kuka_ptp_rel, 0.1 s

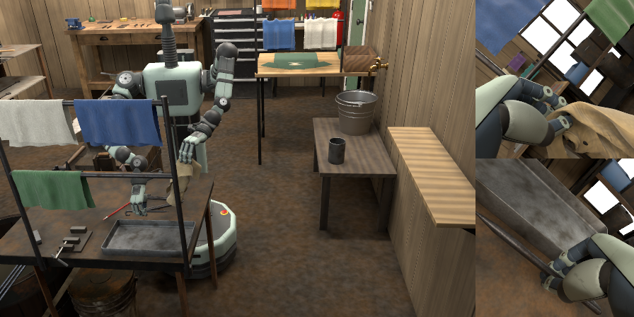R joints 50 19 126 75 43 58 -74, 609 -75 752, 2 15 -99, 98 -18 0, 0, tips 11 38 103, 17 44 105, 3 44 104, -10 41 102. L joints 135 13 6 97 -26 20 -32, 653 122 1012, 45 -29 -85, -78 34 -53, 0, tips 17 -36 103, 24 -47 106, 3 -49 105, -11 -43 103. Torso joints 692. Base. Camera 1969 364 1724, -88 -3 -47, -1 100 -4

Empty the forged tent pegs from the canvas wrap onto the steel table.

R: PTP_REL {A1 0.14, A2 0.03, A3 -0.06, A4 -0.28, A5 0.18, A6 -0.16, A7 -0.18}
L: PTP_REL {A1 0.38, A2 0.02, A3 -0.03, A4 0.05, A5 0.12, A6 -0.28, A7 0.18}
L: GRIP(0.2)
